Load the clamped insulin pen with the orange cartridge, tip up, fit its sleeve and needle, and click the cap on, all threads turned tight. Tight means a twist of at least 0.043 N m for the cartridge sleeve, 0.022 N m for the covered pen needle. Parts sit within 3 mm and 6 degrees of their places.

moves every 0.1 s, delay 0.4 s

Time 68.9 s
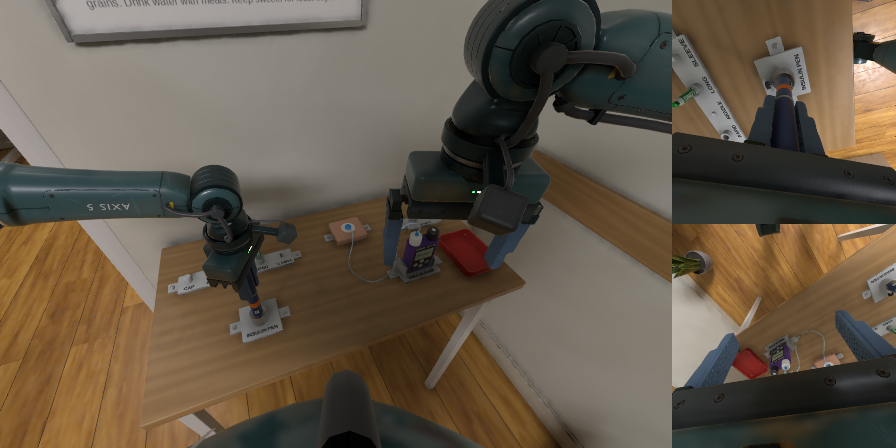C543 R532565305500600501400500503110e605522292 L462610324500600499483499401028e394538297

L500499500
L500493501
L500484501
L500470500
L500457499
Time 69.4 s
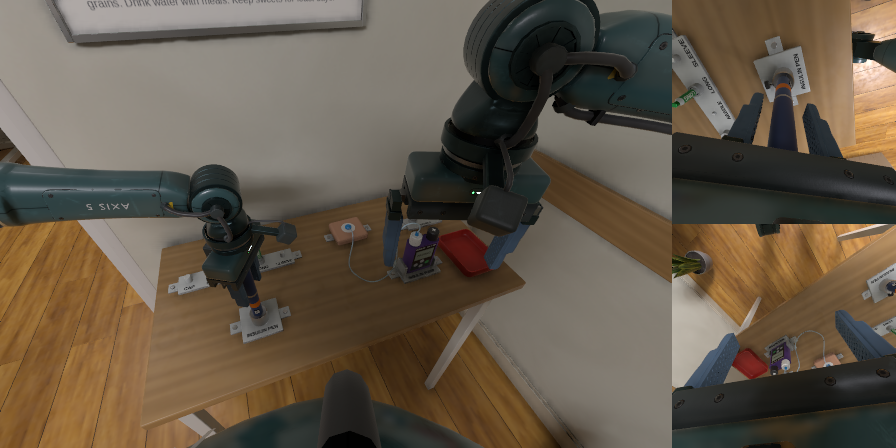C543 R532565305500600501400500503110e605522292 L462610324500600499483499401046e394538297

L498450498
L495450494500499500534e494478490
L485461480e484482480
L475475466499500500500
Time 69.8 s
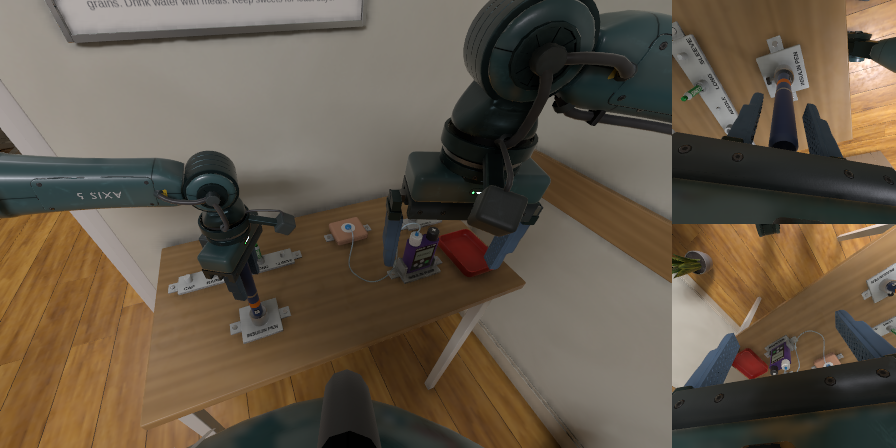C543 R532565305500600501400500503110e605522292 L462601324500600499483499401046e393533296

L470484462
L471489464
L478493472
L486496482
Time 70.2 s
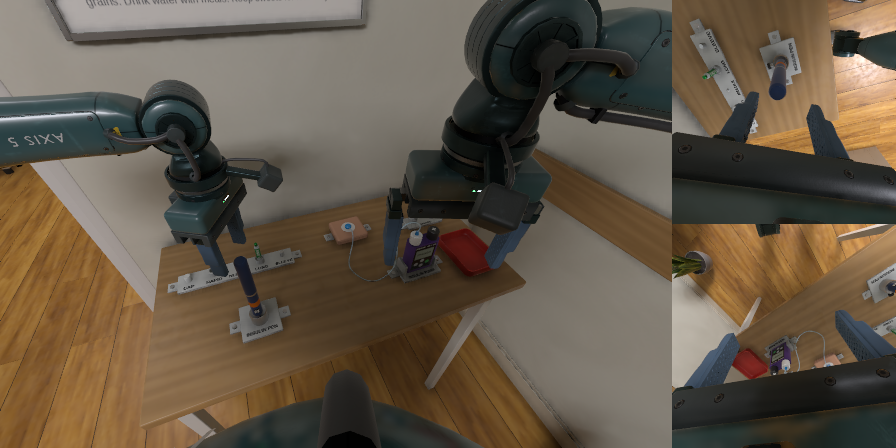C543 R532565305500600501400500503110e604522292 L457581319499600500484500401065e386525287

L494498492
hold
hold
hold
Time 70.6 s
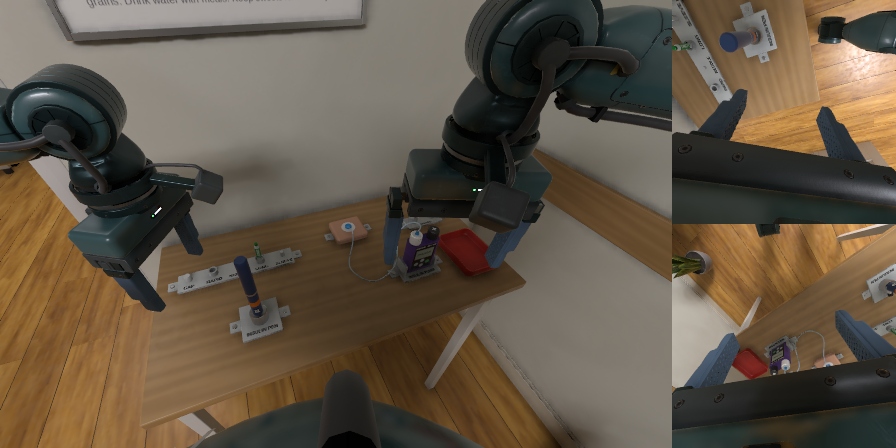C542 R532565305500600501400500503110e605522292 L447577306499600500483499401080e378527277

hold
hold
hold
hold
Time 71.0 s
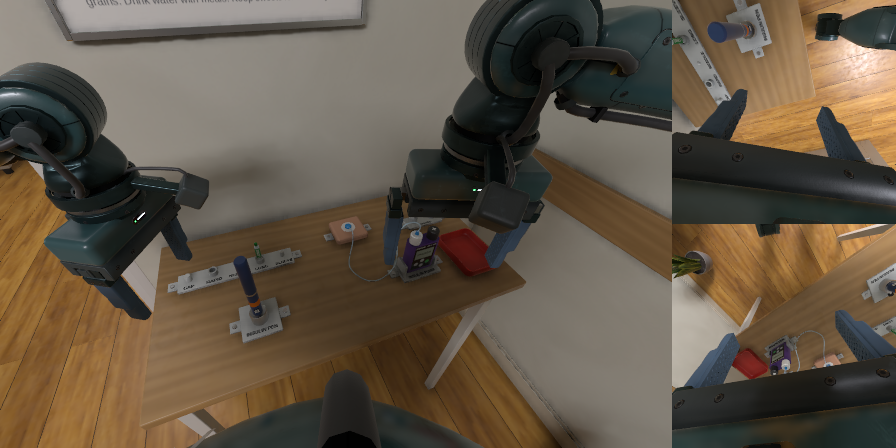C543 R532565305500600501400500503110e605522292 L445576304499600499483499401080e377527275

hold
hold
hold
hold
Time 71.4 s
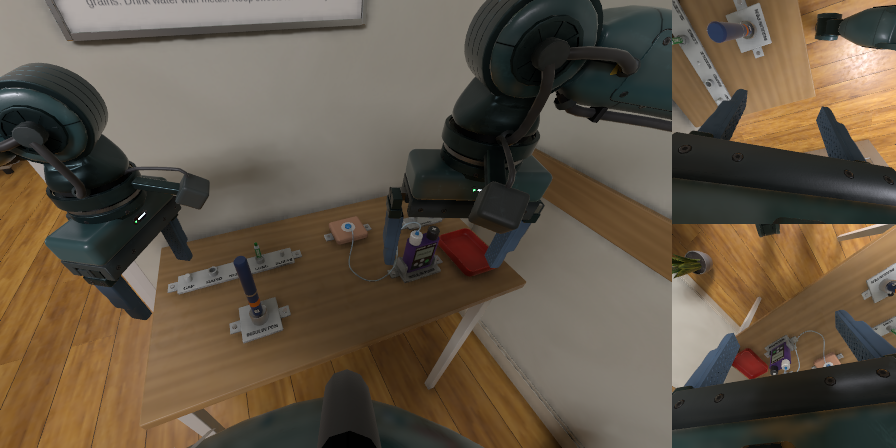C543 R532565305500600501400500503110e605522292 L445577304499600499483499401080e377527275

hold
hold
hold
hold
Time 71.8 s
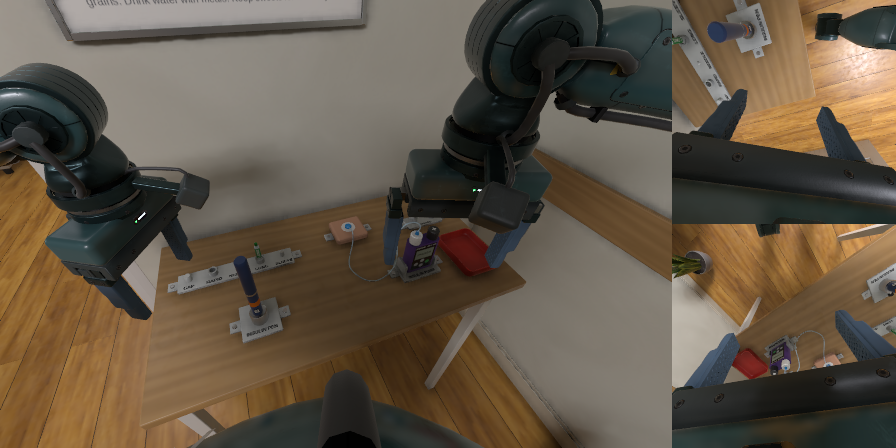C543 R532565305500600501400500503110e605522292 L445577304499600499483499401080e377527275

done
